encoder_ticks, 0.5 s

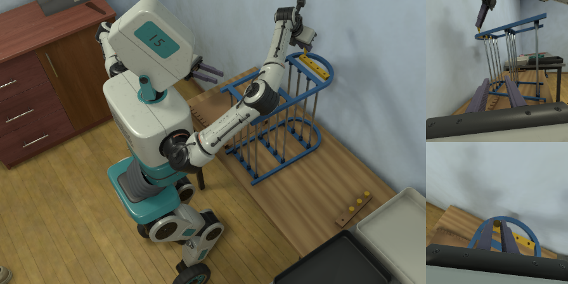R joints 129 17 -110 60 112 -71 24, 660 -92 1165, 55 17 -82, 30 -96 0, 18. L joints 85 81 -123 109 27 46 38, 438 197 924, 43 -90 0, -90 -43 0, 40. Torso joints 291. Base. Camera -246 -1008 2189, 29 56 -78, 84 -54 -8
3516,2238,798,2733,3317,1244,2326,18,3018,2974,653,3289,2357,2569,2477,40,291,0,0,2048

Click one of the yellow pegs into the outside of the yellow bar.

3513,2244,794,2748,3310,1253,2343,0,3018,2974,653,3289,2357,2569,2477,40,291,0,0,2048
